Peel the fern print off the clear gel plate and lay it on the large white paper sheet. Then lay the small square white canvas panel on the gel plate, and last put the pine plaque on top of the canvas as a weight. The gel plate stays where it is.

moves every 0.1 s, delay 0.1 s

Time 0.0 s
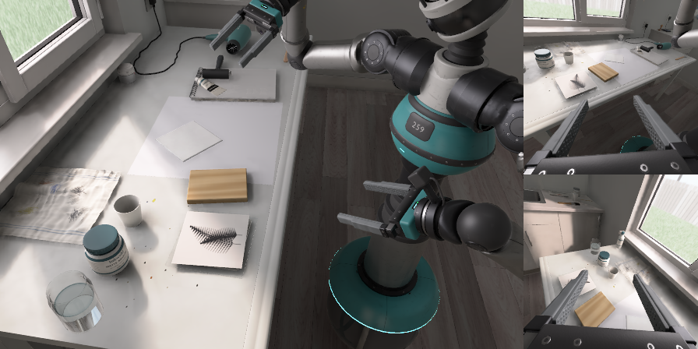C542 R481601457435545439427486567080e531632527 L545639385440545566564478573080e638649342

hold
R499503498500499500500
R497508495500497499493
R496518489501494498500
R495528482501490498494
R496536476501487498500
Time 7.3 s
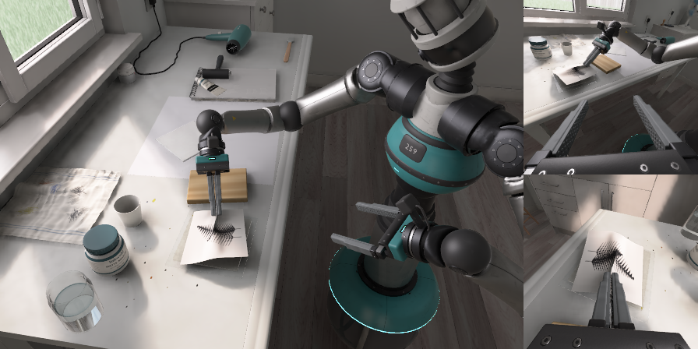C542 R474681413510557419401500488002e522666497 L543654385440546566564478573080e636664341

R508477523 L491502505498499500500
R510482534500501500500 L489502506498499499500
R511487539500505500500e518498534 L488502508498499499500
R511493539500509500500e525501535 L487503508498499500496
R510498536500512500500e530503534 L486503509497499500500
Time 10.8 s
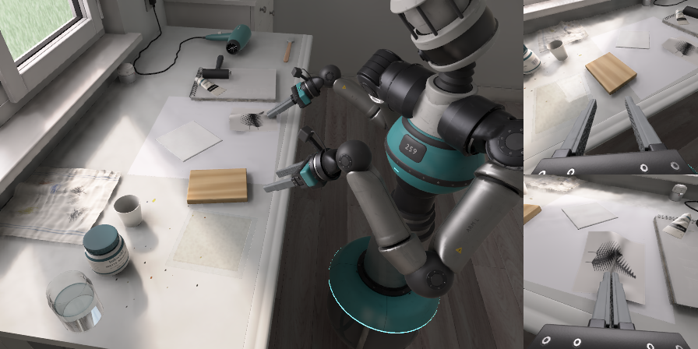C542 R507688530419557493491500600002e609680504 L507665426434564540552499586050e582668362

hold
hold
hold
hold
R498500500
R497500500500500500505
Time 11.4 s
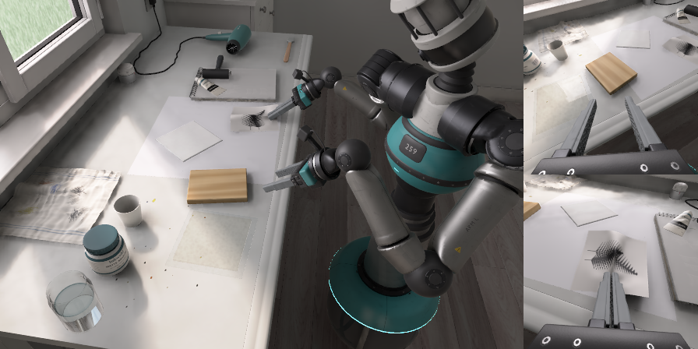C542 R507689531419558493491500600002e610680503 L507665426434564539552500586050e581667362

R495500500 L499501501
R494499501500500500513 L498502501
R495499501 L498503502
R497498500500500500517 L498503502
R498498500 L497503502
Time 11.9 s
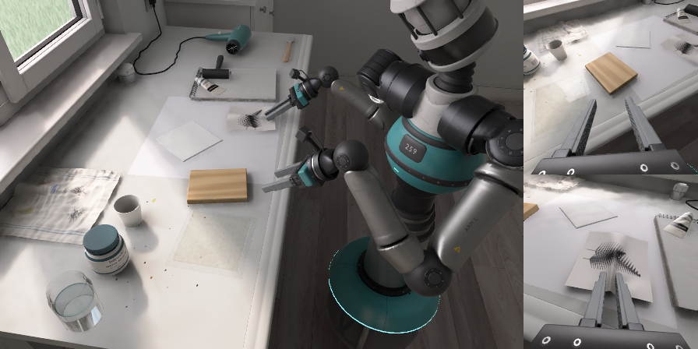C542 R505689531419558493491500600019e608680504 L506666427434564539552500586050e581668362

R499496500500500500515 L497504503
R500492501 L496504503
R499486501 L496504503
R497479501 L495505503
R495473500500497500500 L494506503
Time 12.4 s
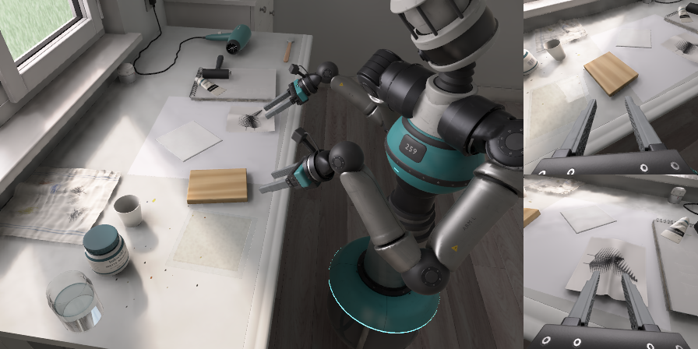C542 R504684531419558492491500600038e607679507 L504668428435564540552500586050e581668364

R491471492500492500500 L494507504
R485472480500486500503 L494507504
R479478468501480499500 L494507504
R475486461501476499503 L493508504500499500500
R473493458501473499500 L493508505
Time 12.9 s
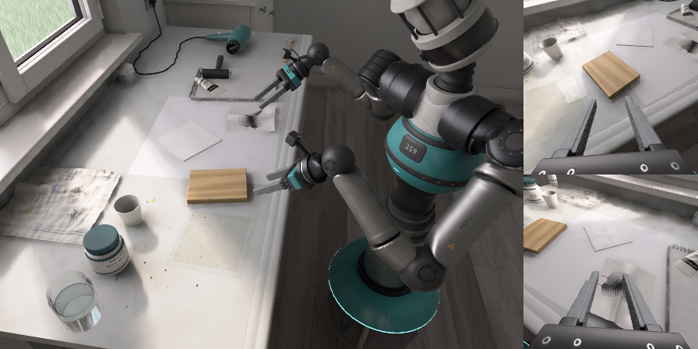C542 R496671521424559474467499594043e598673521 L501671430434564539552500586050e580669366

R472497459501472500500 L493508505
R472499460501472500500 L493507505
R472500460501472499503 L493507504
R472500461501472499500 L494506504
R473500461501472500500 L495506503
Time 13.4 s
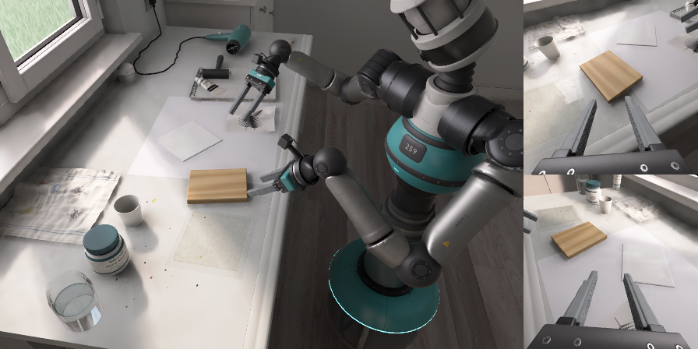C542 R481670499448561440424499564046e574666533 L497675433434564539551500586050e579670369

R474500462502472500500 L495505503
R475500464502473499504 L495505503
R479500472501478499500 L497504502
R484501479501484500500 L498503502
R487501482501486500500 L498502501
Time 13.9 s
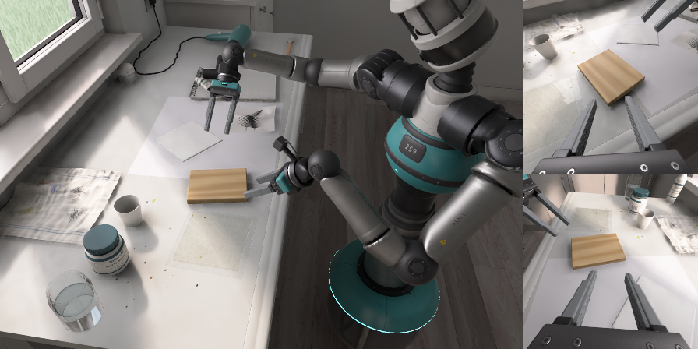C542 R468670481483563424402499522050e545650534 L495678434434564539551500586050e578671370

R487502484500487500500 L498502501
R489504486500489500500
R490507489501490500500 L499501501
R491507489501490500500 L499501501
R491507488500491500500 L499501501
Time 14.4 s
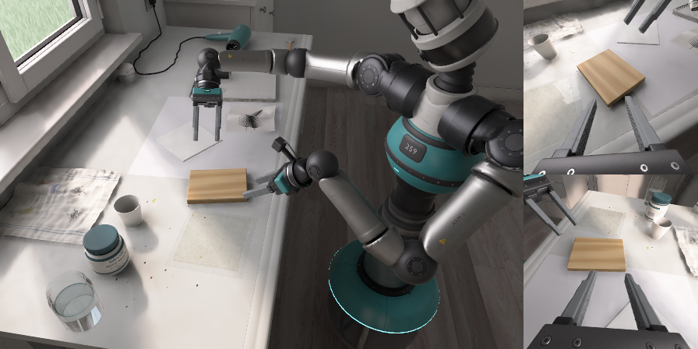C542 R461672473500563423400499499050e529639529 L494679435434564539551500586050e578671371

R490509486501490500500 L499501501
R488513484501488500500 L499502501
R487515482501487499500 L498502500
R490513486501489499500
R494507491500493500500 L499500500
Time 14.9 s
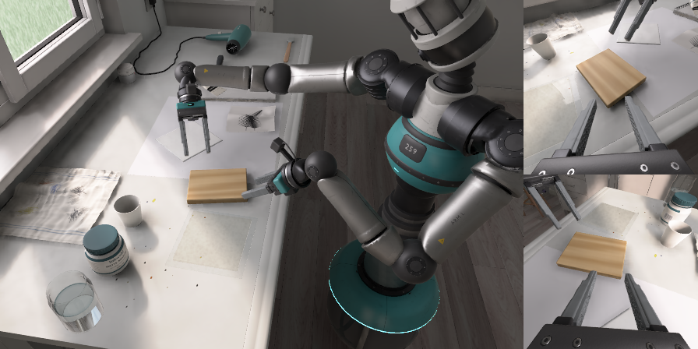C542 R455678465518564425403501478050e514642508 L493680435434564539551500586050e578671372

R498503496500497501500 L500500501
hold
R499500501501500500500
hold
hold
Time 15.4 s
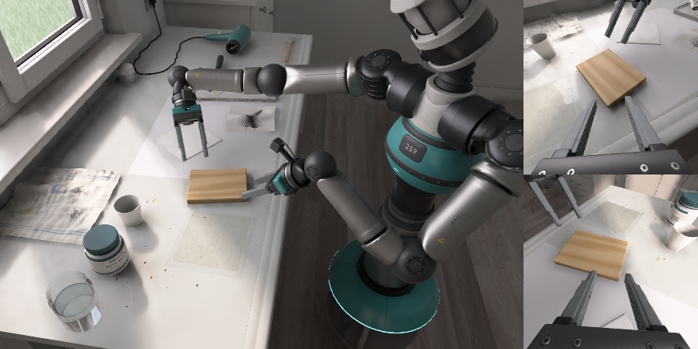C542 R454680463521564426404500473050e509638499 L493680436434564539551500586050e578671372

R500506498 L499506501500499500500
R500513496 L497513502
R500518495499499500500 L495518503500499500500
R500519495 L496520503
R501515497 L498516502
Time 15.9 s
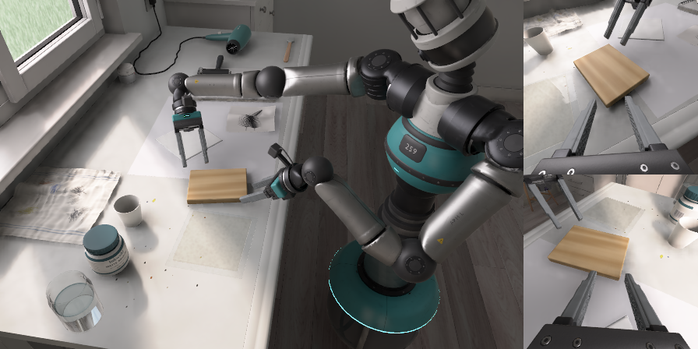C542 R454685462521564426404500472050e508638496 L491685437434564538550500587050e579672373

R502511500e496498491 L499512501
R501508500e497495491 L500508500
R500506498e498496494 L500506499
Re499498498
R500503501501500500500
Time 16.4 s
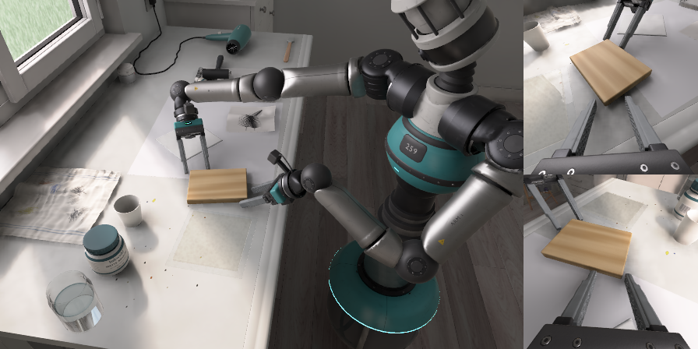C542 R455690461521564426404499472050e506637491 L491689437433563539550500587050e581674374

hold
hold
R499502500 L500504499
R500501500e501507504 L499502500
R500501499e505517509 L497501501
R502500499e507522512 L494500503
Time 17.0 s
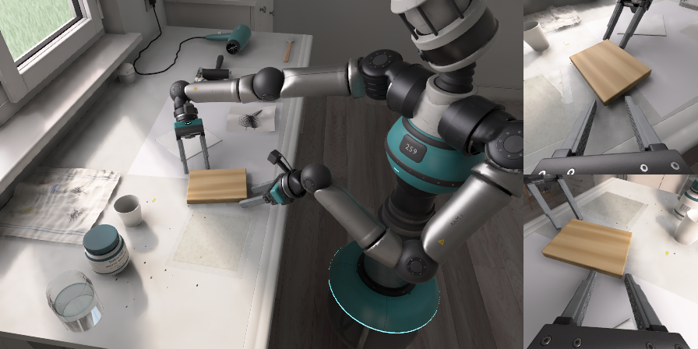C542 R455690461521564426404500472050e506637491 L491689437433564539550500587050e581674374

R504500497e509521514 L492500505
R505500496e509518513 L492500505
R506500496 L494500504
R507500495 L494500504
R507497494 L495497505
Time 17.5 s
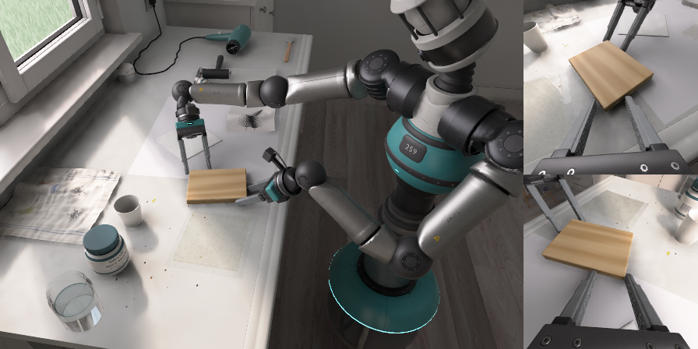C542 R456690461519565427403499474052e511647498 L488689438434565538549500587052e578673376

R506494494 L495493504
R506489494498497498507 L494487505
R506486495 L494481505
R506488495 L495481505
R506492495 L495486505
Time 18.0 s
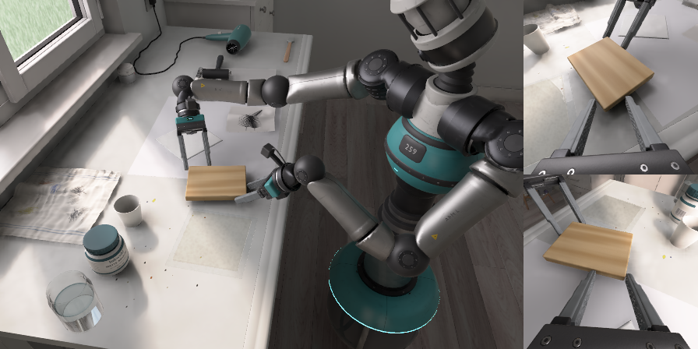C542 R456685461519565426403499475052e512647500 L488686438435566537549500587052e576671376

R506496495 L495491505
R506499494499497499500
L495495504
hold
L495495504
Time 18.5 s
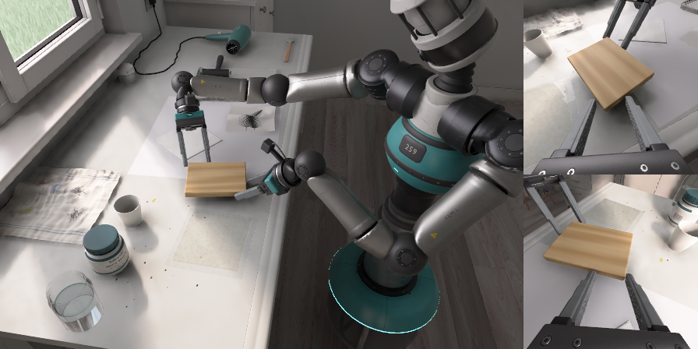C542 R456683461519565426403499474052e512646501 L488683438435566537549500587052e575670376

R506501490 L496493499
R506501484499498498500 L497490491
R506497473499499498500 L497488479501502502500
R506493464499500499500 L496488469501502502500
R506492457499500499500 L497488462501503502500
